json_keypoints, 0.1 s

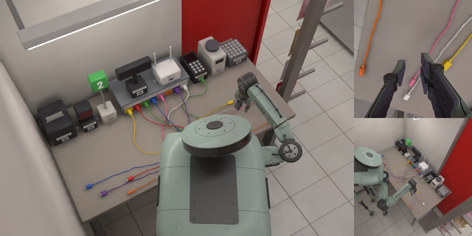R 563 -185 90, 10 -6 -99, 55 84 1, 27. Base. Camera -577 99 1771, 54 2 -84, 3 -100 -1
{"arm": {"points": [551.8, -178.1, 209.5, 550.6, -204.4, 90.1, 576.3, -165.3, 90.5]}, "base": [0.0, 0.0, 0.000]}

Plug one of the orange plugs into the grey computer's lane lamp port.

{"arm": {"points": [542.5, -224.0, 206.6, 536.5, -250.5, 87.3, 567.9, -215.9, 87.3]}, "base": [-0.1, -0.1, 0.000]}
